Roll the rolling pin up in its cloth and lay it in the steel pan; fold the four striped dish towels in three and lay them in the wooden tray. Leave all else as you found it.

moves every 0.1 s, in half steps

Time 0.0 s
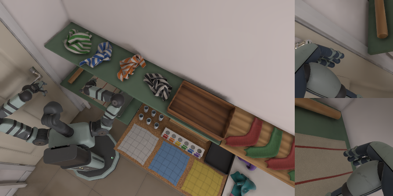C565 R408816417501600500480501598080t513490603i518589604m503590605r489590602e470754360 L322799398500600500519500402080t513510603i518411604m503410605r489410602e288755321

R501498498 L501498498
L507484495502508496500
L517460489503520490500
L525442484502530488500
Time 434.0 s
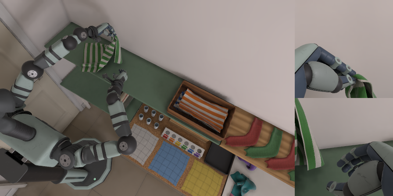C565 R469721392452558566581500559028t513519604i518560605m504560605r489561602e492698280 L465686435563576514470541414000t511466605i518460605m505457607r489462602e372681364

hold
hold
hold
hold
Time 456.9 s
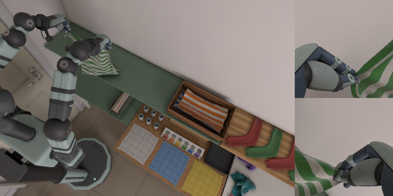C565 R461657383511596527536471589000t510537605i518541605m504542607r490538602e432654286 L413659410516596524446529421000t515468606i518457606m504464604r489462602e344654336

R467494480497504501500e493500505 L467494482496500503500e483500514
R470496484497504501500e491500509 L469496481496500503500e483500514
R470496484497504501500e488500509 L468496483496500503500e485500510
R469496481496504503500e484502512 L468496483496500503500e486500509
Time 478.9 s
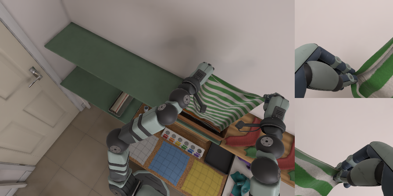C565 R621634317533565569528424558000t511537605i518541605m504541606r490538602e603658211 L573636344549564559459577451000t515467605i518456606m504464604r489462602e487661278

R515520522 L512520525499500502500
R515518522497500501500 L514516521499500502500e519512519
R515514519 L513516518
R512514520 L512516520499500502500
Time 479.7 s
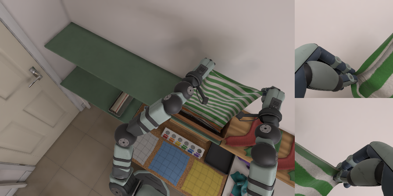C565 R627641327533566567529425560000t511537605i518541605m504541606r490538602e605662219 L578644354548566558458575449000t515467605i518456606m504464604r489462602e493665284

R513518523 L513518523
R512518520 L512516520
R511520517500502500500 L511520517
R511520517 L511522517500500500500
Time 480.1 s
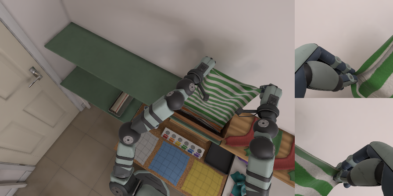C565 R630646333533567567529426560000t511537605i518541605m504541606r490538602e605664223 L582649360548567557457574449000t515467605i518456606m504464604r489462602e496667286

R513522518499500502500 L510522519
R510522519 L510522519
R510522519 L510522519
R511522517 L511522517499500502500
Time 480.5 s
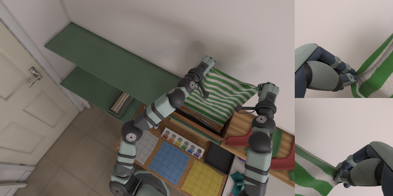C565 R633651338532568566530426561000t511537605i518541605m504541606r490538602e606667227 L584654365548567557457574448000t515467605i518456606m504464604r489462602e498670289

R511522517 L511520517
R511522517500500500500 L511522517
R511522517 L511522517
R511524517 L510522519500500500500
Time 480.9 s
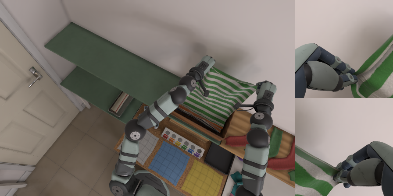C565 R635656342532568566530426561000t511537605i518541605m504541606r490538602e607670231 L587659369547568556456573448000t515467605i518456606m504464604r489462602e501672291

R511524517498500499500 L508524518
R509526514495500502500 L507526513496500503500
R504526509491500504500 L505528507492500507500
R504530502488500505500 L504528502489500508500
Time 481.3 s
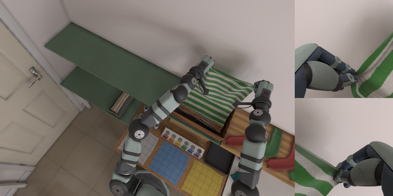C565 R637662346531572563531430565000t511537605i518541605m504541607r490538602e605673235 L589664373545572553454570445000t515467605i518456606m504464604r489462602e505675292

R501532498487500507500 L503530499488500509500
R501532498486500509500 L501530498487500511500
R499532497485500508500 L500530496487500511500
R495528488485500508500e469524533 L494528490487500511500
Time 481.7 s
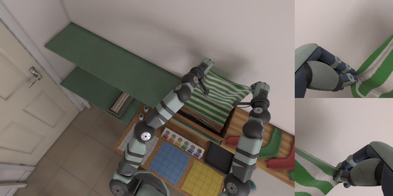C565 R638669346526580555535439572000t511537605i518541605m504541607r490538602e601677241 L589671373539580546449561439000t515467605i518456606m504464604r489462602e511676291

R486524479485500508500e479512518 L488524480487500511500
R483522473482500508500e487504507 L485520474487500511500
R485520469482500508500e489502503 L484518471484500512500
R488522468483502507500e491502504 L487520470484500512500
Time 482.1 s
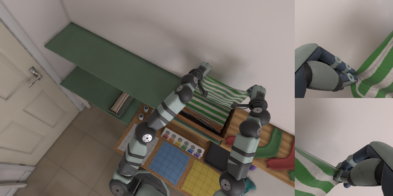C565 R635673342522586545537450578000t511537605i518541605m504541607r490538602e597677243 L587676369533586539445551434000t515467605i518456606m504464604r489462602e512675289

R490524472485500508500 L489522474486500513500
R489526474484500509500 L488524475486500513500
R489524474482500508500 L488522475484500512500
R486524475482500508500 L486522475484500512500e533508488
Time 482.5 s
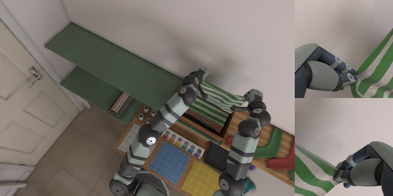C565 R632679337516593533541463584000t510537605i518541605m504541607r490538602e596677242 L584681364524593528440537429000t515467605i518456606m504464604r489462602e515674287

R485522474484500509500 L486522475486500513500e530510491
R485522474485500508500 L487522473487500511500e520506493
R486522472486500506500 L486522472488500509500e511502497
R486524472486500506500 L485522474488500509500e503500499
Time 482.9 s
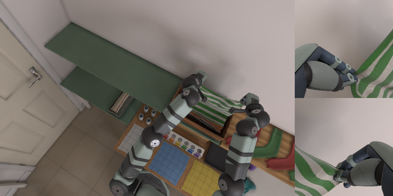C565 R630683332511597522542475587000t510537605i518541605m504541607r490538602e595676242 L582686359516597519438525426000t515467605i518456606m504464604r489462602e519674285

R486522472487500507500 L485524474488500509500e497498501
R485522474488500505500 L485522474490500510500e496498500
R487522473488500505500 L486522472491500509500e496498500
R487524473487500507500 L486522472489500508500
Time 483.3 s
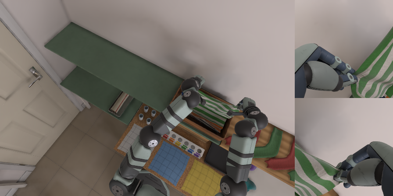C565 R627687328508599515543484589000t510538605i518541605m504541607r490538602e595673240 L579690355510599512436516424000t515467605i518456606m504464604r489462602e517673285

R487524473487500507500 L485522474489500508500
R487522473488500505500 L486522475491500509500
R486520475490500506500 L486520475491500509500e491494500
R490514481494500503500 L490514481
